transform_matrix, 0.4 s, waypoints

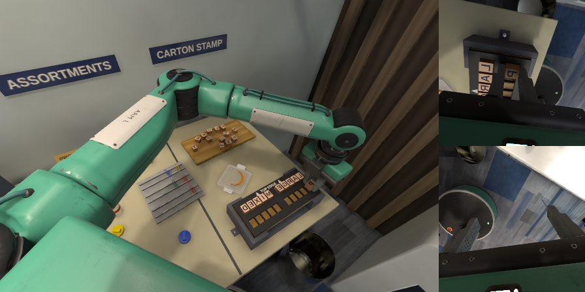R 346 -531 307, 0 0 -100, 0 -100 0, 110. L 520 -106 84, 0 -1 -100, -62 -79 1, 21. Base. Head 22 45. Camera 129 27 560, 65 26 -71, 37 -93 0
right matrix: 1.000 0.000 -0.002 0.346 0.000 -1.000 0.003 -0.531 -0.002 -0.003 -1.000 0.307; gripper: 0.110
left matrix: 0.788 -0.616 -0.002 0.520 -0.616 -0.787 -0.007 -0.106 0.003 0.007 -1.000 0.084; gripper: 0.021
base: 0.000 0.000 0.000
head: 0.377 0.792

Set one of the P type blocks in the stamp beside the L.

right matrix: 1.000 0.001 -0.001 0.346 0.001 -1.000 0.002 -0.531 -0.001 -0.002 -1.000 0.307
left matrix: 0.787 -0.617 -0.001 0.520 -0.617 -0.787 -0.007 -0.106 0.004 0.006 -1.000 0.066; gripper: 0.000
head: 0.374 0.792
